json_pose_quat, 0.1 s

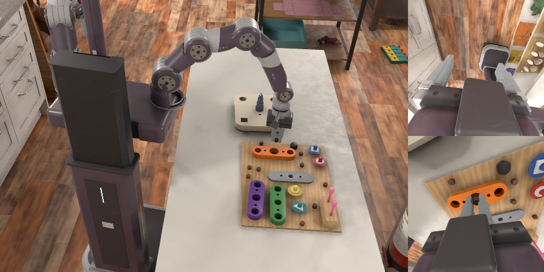R 156 -597 81, 0 -1 -100, 3 -100 1, 15. L 435 354 288, 0 0 -100, 0 -100 0, 94. Base. Camera -1220 -594 1219, 75 16 -64, 22 -98 1
{"right": {"position": [0.156, -0.597, 0.081], "rotation": [0.004, 1.000, 0.015, -0.001], "gripper": 0.015}, "left": {"position": [0.435, 0.354, 0.288], "rotation": [0.000, -1.000, 0.000, 0.001], "gripper": 0.094}, "base": [0.000, 0.000, 0.000]}

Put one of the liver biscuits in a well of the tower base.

{"right": {"position": [0.212, -0.593, 0.077], "rotation": [0.002, 1.000, 0.021, 0.002], "gripper": 0.013}, "left": {"position": [0.435, 0.353, 0.288]}}
